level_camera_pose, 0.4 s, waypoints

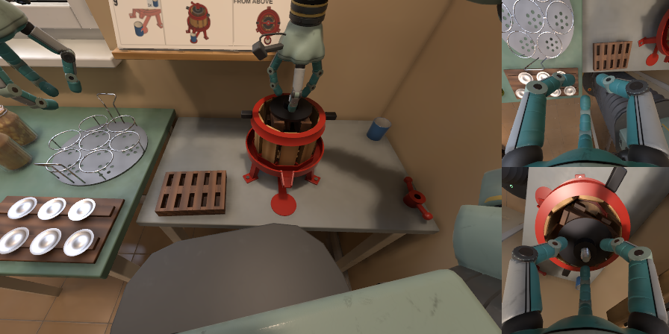R 96 263 426, 0 100 4, 9 -4 99, 56, tips 0 -39 147, 29 17 146, -30 17 146. L -341 195 325, 14 99 8, 86 -16 49, 37, tips 0 27 146, 22 -13 146, -23 -13 146. Base. Head -11 51. Camera 523, 0 78 62, 100 0 0
R524566356500600504509496599056t500500500i500500500m500500500 L415549331514599508586484549037t500500500i500500500m500500500 B500500500 E500500

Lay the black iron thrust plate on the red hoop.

R509566341510599511552485584054t500505500 Lt500500501
